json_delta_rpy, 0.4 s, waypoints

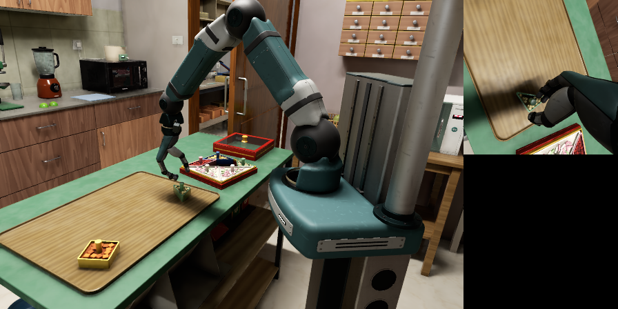R 387 -308 93, -57 6 -82, 81 -13 -58, 34, tips 15 22 124, 21 71 125, 4 71 125. Base. Camera 354 680 519, -13 -93 -34, -99 12 4

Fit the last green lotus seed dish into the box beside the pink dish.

{"arm": {"position": {"x": 0.5, "y": -0.3, "z": -7.1}, "grip": 0.26, "thumb": {"thumb_x": 0.0, "thumb_y": 5.0, "thumb_z": 0.0}, "index": {"index_x": 0.0, "index_y": -4.0, "index_z": 0.0}, "middle": {"middle_x": 0.0, "middle_y": -5.0, "middle_z": 0.0}}}
